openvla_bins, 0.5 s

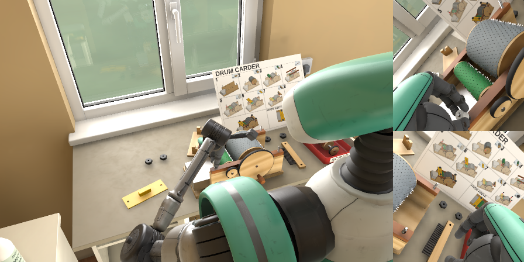R 358 3 1038, 6 80 59, -27 -56 79, 17, tips 15 25 124, 15 69 125, 6 43 74, -10 40 66, -22 39 60. L 63 101 989, 2 81 58, 7 58 -81, 7, tips 16 -36 124, 24 -56 125, 6 -59 125, -10 -43 56, -22 -42 51. Base. Camera 1655, -5 -80 -59

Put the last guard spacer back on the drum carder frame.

128 128 128 128 128 128 44 128 128 128 128 128 128 128 128 128 128 128 128 128 128 128 128 135 133 128 128 128 0 128 128 128 128 128 128 128 128 128 128 128 128 128 128 128 128 128 128
